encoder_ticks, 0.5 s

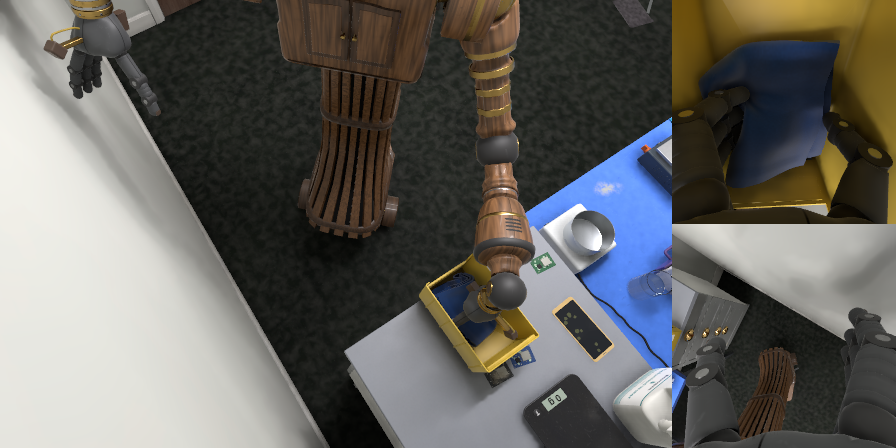R joints 29 99 135 -80 85 -34, 417 -371 483, 42 2 -91, -18 -98 -11, 126, tips 0 -75 145, 23 74 147, 0 74 147, -23 74 147. L joints 22 22 76 -156 97 -50, 576 403 34, 5 -5 -100, 71 -70 7, 84, tips 0 53 145, 23 -44 146, 0 -49 145, -23 -48 145. Torso joints 918. Camera 817 116 1180, -33 -7 -94, -22 98 0
2373,3175,3579,1137,3019,1663,126,0,-75,145,23,74,147,0,74,147,-23,74,147,2303,2301,2915,273,3151,1483,84,0,53,145,23,-44,146,0,-49,145,-23,-48,145,918

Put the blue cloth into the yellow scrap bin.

2352,3218,3577,1154,2976,1657,126,0,-75,145,23,74,147,0,74,147,-23,74,147,2304,2301,2907,275,3145,1482,60,0,37,145,23,-36,146,0,-40,147,-23,-39,146,918
